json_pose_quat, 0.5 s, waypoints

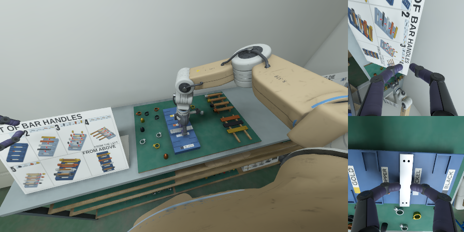R 426 -243 849, 0 0 -100, -98 20 0, 18, tips 0 -19 130, 0 16 131. L 463 273 1130, 55 -51 -67, 77 0 64, 14, tips 0 16 146, 0 -15 147. Base. Head -26 49. Camera 89 -33 1416, 59 -29 -75, -44 -90 0
{"right": {"position": [0.426, -0.243, 0.849], "rotation": [0.000, 0.633, -0.774, -0.001], "gripper": 0.018, "thumb": [0.000, -0.019, 0.130], "index": [0.000, 0.016, 0.131]}, "left": {"position": [0.463, 0.273, 1.130], "rotation": [0.405, 0.705, 0.579, 0.056], "gripper": 0.014, "thumb": [0.000, 0.016, 0.146], "index": [0.000, -0.015, 0.147]}, "base": [0.000, 0.000, 0.000], "head": [-0.452, 0.850]}

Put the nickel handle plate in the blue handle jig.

{"right": {"position": [0.426, -0.243, 0.845], "rotation": [-0.001, 0.633, -0.774, -0.004], "gripper": 0.004, "thumb": [0.000, -0.012, 0.127], "index": [0.000, 0.004, 0.125]}, "left": {"rotation": [0.404, 0.705, 0.580, 0.057]}}
